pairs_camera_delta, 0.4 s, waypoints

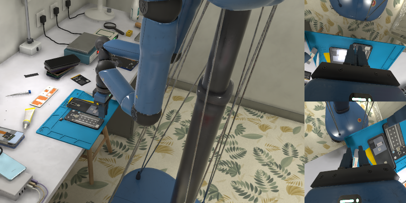R -202 -45 1612, 10 98 19, -49 22 -85, 22. L -213 52 1483, -13 80 59, -32 53 -79, 13. Base. Camera 989, 13 -80 -59

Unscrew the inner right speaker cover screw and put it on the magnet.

R: position x=+0 y=+0 z=+0 | L: position x=+0 y=+1 z=+0 rotation rx=-7.1 ry=+41.1 rz=+30.3 | base forward=+0 left=+0 turn_left=+0.0
